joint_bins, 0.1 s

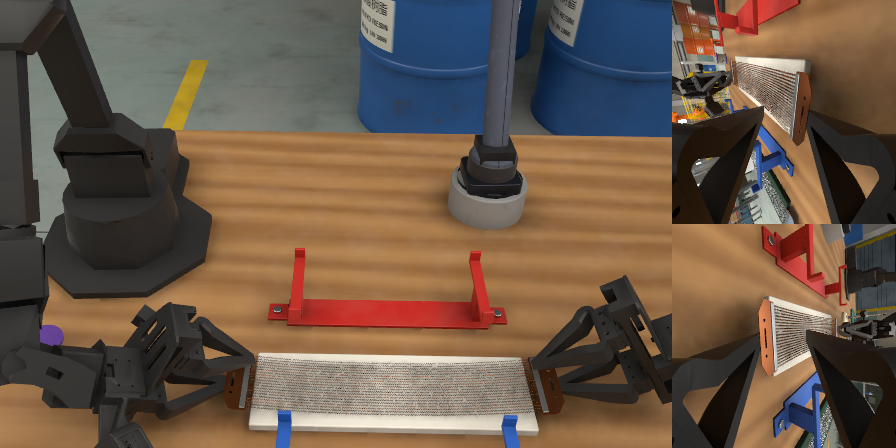R joints 0 18 129 54 75 -44, 306 -313 38, -33 78 -53, 3 57 82, 40. L joints 49 28 107 93 36 -32, 320 -5 39, -5 -83 -55, 3 55 -83, 37. Camera 739 -231 566, -78 3 -62, 3 100 0

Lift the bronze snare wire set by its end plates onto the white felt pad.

128 128 128 127 127 128 182 128 128 128 127 128 128 180
